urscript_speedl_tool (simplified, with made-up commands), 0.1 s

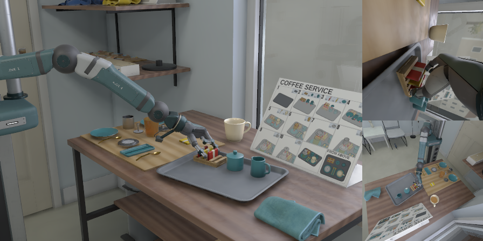R 92 544 1393, 56 66 -50, 66 2 75, 37, tips 17 12 125, 15 82 125, 7 46 63. Base. Camera 586, -1 29 96, 100 2 0

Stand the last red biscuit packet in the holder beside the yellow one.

speedl(in_tool([0.000, 0.000, 0.000, 0.00, 0.00, 0.00]), a=5)
rq_move(133)
set_thumb([0.000, 0.018, 0.000])
set_index([0.000, -0.017, 0.000])
set_middle([0.000, -0.010, 0.020])
set_base([0.000, 0.000, 0.00])
